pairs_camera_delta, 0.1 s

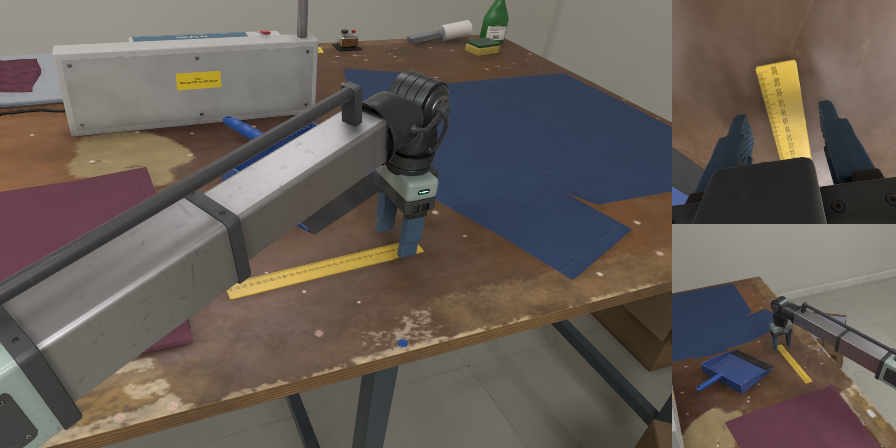R 93 18 841, -6 82 58, 41 55 -73, 58. Camera 522, 6 -82 -57

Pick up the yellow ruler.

position x=+0 y=+4 z=+2
